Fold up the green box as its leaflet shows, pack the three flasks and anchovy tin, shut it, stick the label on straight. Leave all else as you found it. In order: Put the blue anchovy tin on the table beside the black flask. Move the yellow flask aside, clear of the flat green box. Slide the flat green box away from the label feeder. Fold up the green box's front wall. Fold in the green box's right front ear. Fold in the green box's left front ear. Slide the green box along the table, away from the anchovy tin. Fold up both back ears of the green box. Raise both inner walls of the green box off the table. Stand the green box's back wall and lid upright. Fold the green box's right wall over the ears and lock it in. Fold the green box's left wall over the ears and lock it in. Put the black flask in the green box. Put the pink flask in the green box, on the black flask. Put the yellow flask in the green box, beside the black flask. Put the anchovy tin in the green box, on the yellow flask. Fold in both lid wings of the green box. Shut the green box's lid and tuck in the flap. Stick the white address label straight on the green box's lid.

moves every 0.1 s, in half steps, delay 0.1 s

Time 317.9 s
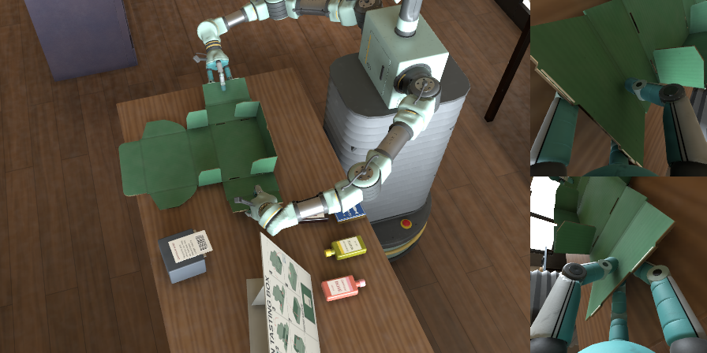C553 R463886649524545414488589543000t500492646i505505646m494505645e516844721 L496888522478564573485423563019t500517646i515491647m485492647e575836504

R497498520 L492494497
R497498520502500500500 L492496499
R499498518 L496496500
hold
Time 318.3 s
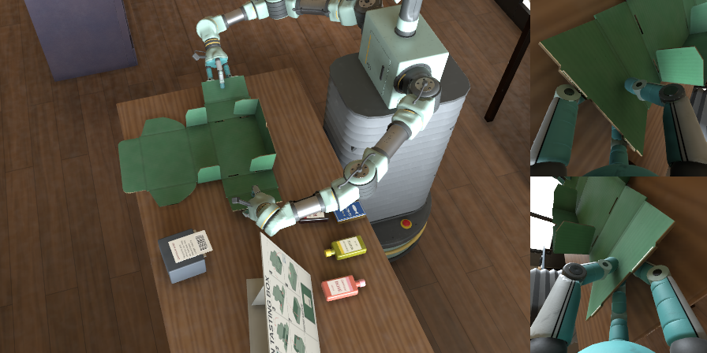C553 R462886652523546414488589544000t500492646i505505646m494505645e516844721 L495887522478564573485423562019t500517646i516491647m485492647e572836506

L502496502
hold
Li499500500
Rt500520487i481485484m523486481
Lt500497501i496503500m505502500
Lt500496501i495503500m505503500
